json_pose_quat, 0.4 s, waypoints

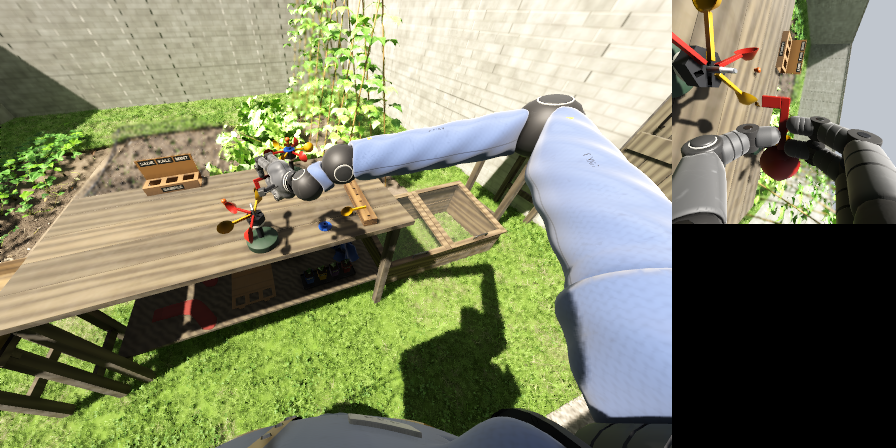R 788 192 1107, 73 58 -35, 27 22 94, 5, tips 0 -16 159, 15 12 160, -15 11 160. Base. Camera 139 -8 1509, 72 -3 -70, -5 -100 0
{"arm": {"position": [0.788, 0.192, 1.107], "rotation": [0.249, 0.355, 0.741, 0.513], "gripper": 0.005, "thumb": [0.000, -0.016, 0.159], "index": [0.015, 0.012, 0.160], "middle": [-0.015, 0.011, 0.160]}, "base": [0.000, 0.000, 0.000]}

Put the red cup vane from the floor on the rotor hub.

{"arm": {"position": [0.789, 0.209, 1.062], "rotation": [0.320, 0.322, 0.640, 0.620], "gripper": 0.000, "thumb": [0.000, -0.013, 0.157], "index": [0.015, 0.010, 0.159], "middle": [-0.015, 0.009, 0.158]}}
